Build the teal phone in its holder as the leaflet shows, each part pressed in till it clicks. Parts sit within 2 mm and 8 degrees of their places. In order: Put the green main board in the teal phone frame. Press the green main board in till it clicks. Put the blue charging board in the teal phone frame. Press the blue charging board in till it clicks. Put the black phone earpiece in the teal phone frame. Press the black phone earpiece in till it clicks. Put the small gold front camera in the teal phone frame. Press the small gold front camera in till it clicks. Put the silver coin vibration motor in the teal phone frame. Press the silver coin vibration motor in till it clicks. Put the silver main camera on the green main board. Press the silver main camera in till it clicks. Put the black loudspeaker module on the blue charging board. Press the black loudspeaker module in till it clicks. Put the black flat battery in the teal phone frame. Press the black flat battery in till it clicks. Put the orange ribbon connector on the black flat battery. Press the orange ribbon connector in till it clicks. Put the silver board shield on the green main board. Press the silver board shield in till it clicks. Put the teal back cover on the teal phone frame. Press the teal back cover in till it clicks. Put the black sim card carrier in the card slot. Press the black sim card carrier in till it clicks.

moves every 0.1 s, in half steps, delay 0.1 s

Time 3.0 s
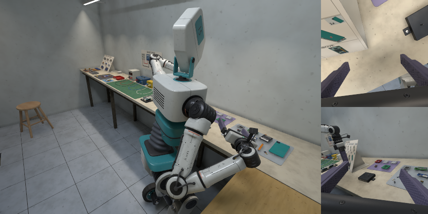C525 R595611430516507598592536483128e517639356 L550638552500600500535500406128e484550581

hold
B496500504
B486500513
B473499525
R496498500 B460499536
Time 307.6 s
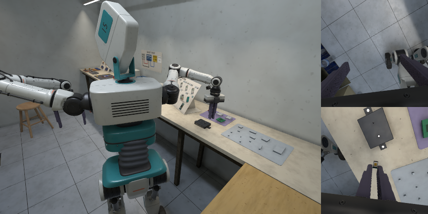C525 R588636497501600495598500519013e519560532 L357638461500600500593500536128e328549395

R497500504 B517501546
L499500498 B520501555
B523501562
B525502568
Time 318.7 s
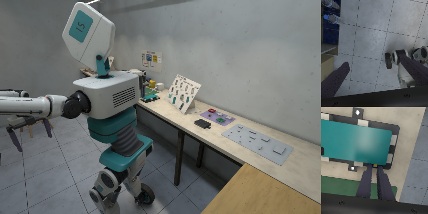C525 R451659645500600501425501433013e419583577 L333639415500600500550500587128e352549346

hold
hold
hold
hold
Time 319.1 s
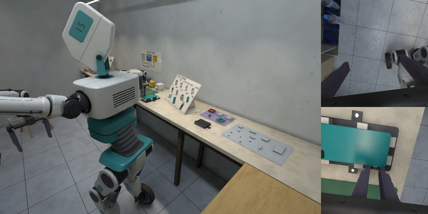C525 R451659645500600501425501434020e419583577 L333639415500600500550500587128e352549346

hold
hold
R493494508
R488488513500500500481
R493492508
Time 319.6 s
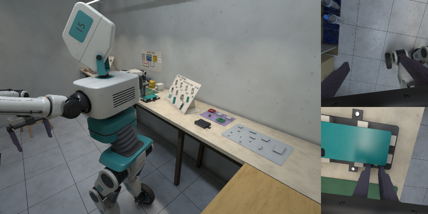C525 R450658646500600501425501434020e420583577 L333639415500600500550500587128e353549346

hold
hold
R500500500
hold
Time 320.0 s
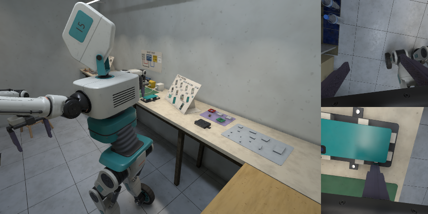C525 R450658646500600501425501434000e420583577 L333639415500600500550500587128e353549346

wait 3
R502500499
R504500498
R504500496
R505500493
R505500493
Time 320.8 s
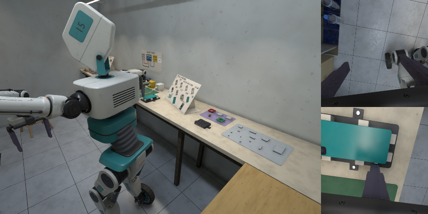C525 R450658646500600501425501434000e419582577 L333639415500600500550500587128e353549346

R509500491
R511500490
R510500488
R509500491
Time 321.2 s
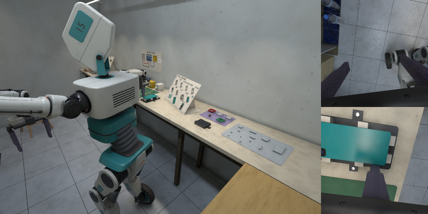C525 R451658645500600502425501434000e418582577 L333639415500600500550500587128e353549346

hold
hold
R496492506
R487480513496502497500
R481448507492500493500
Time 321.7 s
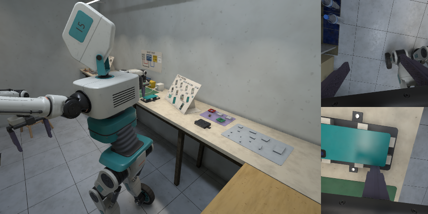C525 R451656646500600501425501434000e420581577 L333639415500600500550500587128e352549346

R481420494486500489540
R478410484480500483540
R478418480477500480540
R482440482480500483540
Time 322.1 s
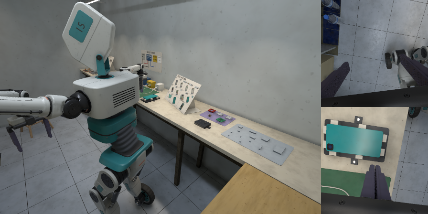C525 R446639644511599489425501434024e423574579 L333639415500600500550500587128e352549346

R489462488487500488540
R495482494493500495540
R499496498497500499540
R500502500500500500535
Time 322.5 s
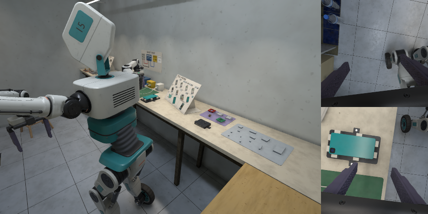C525 R444632642518596481425501434103e426572580 L333639415500600500550500587128e352549346

hold
hold
hold
hold
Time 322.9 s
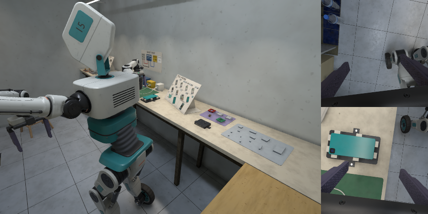C525 R444632642518596481425501434128e426573580 L333639415500600500550500587128e353549346

hold
hold
hold
hold
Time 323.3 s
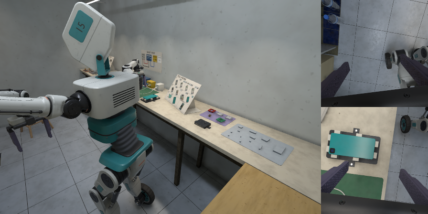C525 R444632642518596481425501434128e426573580 L333639415500600500550500587128e353549346

hold
hold
